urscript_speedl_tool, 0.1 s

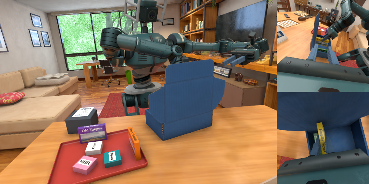R 206 229 669, 18 86 -47, -93 0 -36, 16. L 414 111 734, -89 30 -34, -36 -1 93, 32. Base. Camera 377, -2 29 96, 100 7 0

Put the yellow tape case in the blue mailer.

speedl(in_tool([-0.069, 0.005, 0.133, 0.00, 0.00, 0.00]), a=5) # right
rq_move(228) # right
speedl(in_tool([0.000, 0.000, 0.000, 0.00, 0.00, 0.00]), a=5) # left
rq_move(182) # left
set_base([0.000, 0.000, 0.00])
